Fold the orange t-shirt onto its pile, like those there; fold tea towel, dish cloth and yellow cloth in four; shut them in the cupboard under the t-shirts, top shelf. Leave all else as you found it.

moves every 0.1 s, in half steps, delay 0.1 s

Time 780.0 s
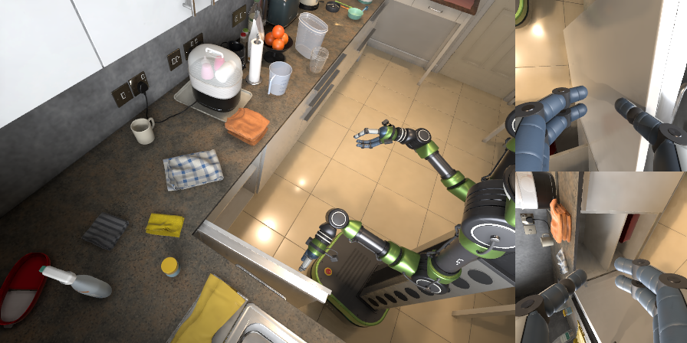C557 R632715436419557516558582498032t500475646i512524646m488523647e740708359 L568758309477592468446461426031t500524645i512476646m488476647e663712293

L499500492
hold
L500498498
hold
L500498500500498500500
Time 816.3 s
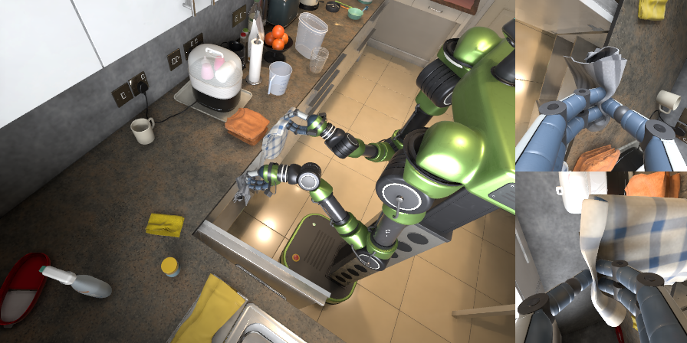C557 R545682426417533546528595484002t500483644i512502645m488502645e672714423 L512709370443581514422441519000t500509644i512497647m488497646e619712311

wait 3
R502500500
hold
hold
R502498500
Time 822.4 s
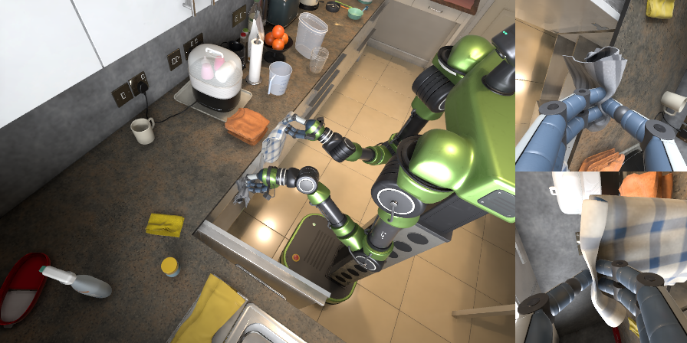C557 R545689426417533546528595484002t500483644i512502645m488502645e671720423 L512716370443581514422441519000t500509644i512497647m488497646e619718311

R502560500e506552503 L502562498e504550496
R502560500e504550500 L502558500e502550496
R502554500e502550500 L502554500e500550498
R502552498e502550500 L502552500e500550500
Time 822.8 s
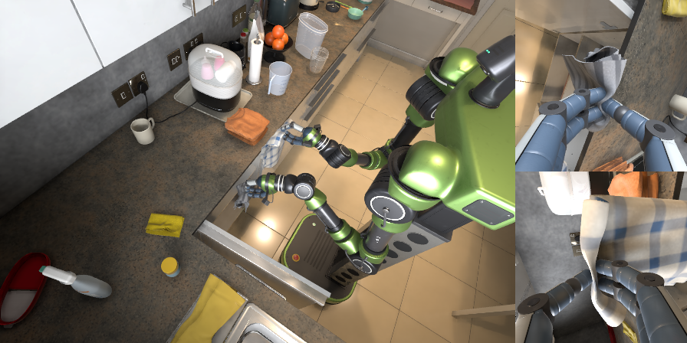C557 R545700426417532546528595484002t500483644i512502645m488502645e672729424 L512727370443581514422441519000t500509644i512497647m488497646e619727310

R502546498e500550500 L502548498e498550500
R502548498e500550500 L502548498e500550500
R502548500e500550500 L502548498e500550500
R502548500e500550500 L502548500e498550500
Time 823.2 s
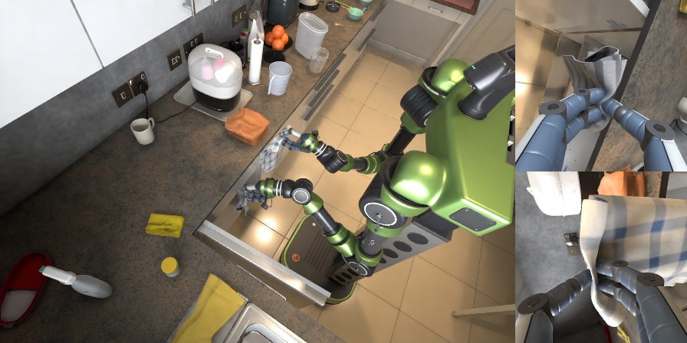C557 R545709426417532546528595484002t500483644i512502645m488502645e672738424 L512736370443581514422441519000t500509644i512497647m488497646e619735310

R502550500e500550500 L502550500e498550500
R502548500e500550500 L502548500e498550500
R502548500e500550500 L502548500e498550502
R502548500e500550500 L502550498e500550500
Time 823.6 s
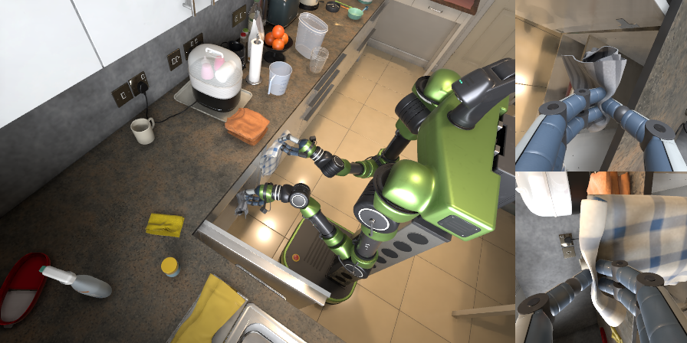C557 R545718426417533546528595484002t500483644i512502645m488502645e672747424 L512745370443581514422441519000t500509644i512497647m488497646e619744310

R502548498e500550500 L500548498e500552500
R502548498e500550500 L500548498e498552500
R502550498e500550500 L502550500e498550500
R502550500e500550500 L502550500e498550500
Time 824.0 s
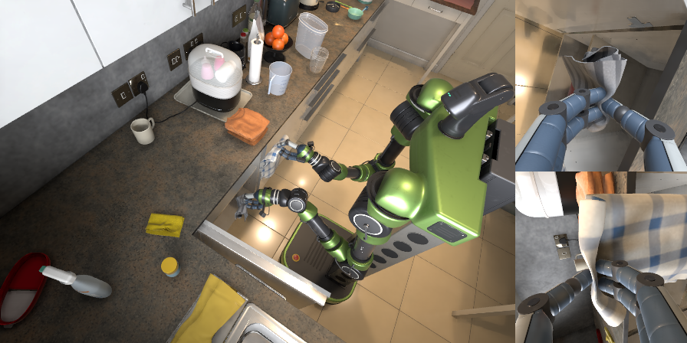C557 R545727426417533546528595484002t500483644i512502645m488502645e672756424 L511754370443581514422441519000t500509644i512497647m488497646e619753310

R502550500e500550500 L502550500e498550500
R502548500e500550500 L502546500e498550502
R502550500e500550500 L502550500e500550500
R500548500e500550500 L502548500e500550500
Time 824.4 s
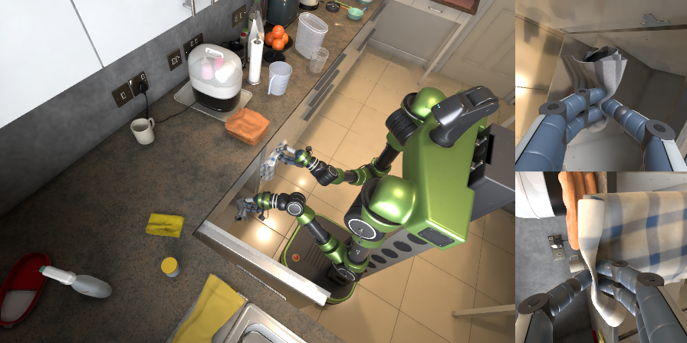C557 R545736426417533546528595484002t500483644i512502645m488502645e672765424 L512763370443581514422441519000t500509644i512497647m488497646e619762310

R500548500e500550500 L502548498e500550500
R502548498e500550500 L502548498e500550500
R502550498e500550500 L500550498e500550500
R502548498e500550500 L500548500e498550502
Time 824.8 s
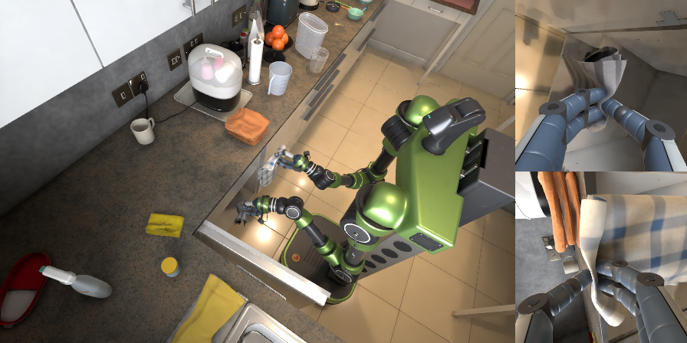C557 R545745426417533546528595484002t500483644i512502645m488502645e672774424 L512772370443581514422441519000t500509644i512497647m488497646e619771310

R502546500e500550500 L502548500e498550502
R502550500e500550500 L502550500e498550500
R502550500e500550500 L502550500e500550500
R500550500e500550500 L502550500e500550500
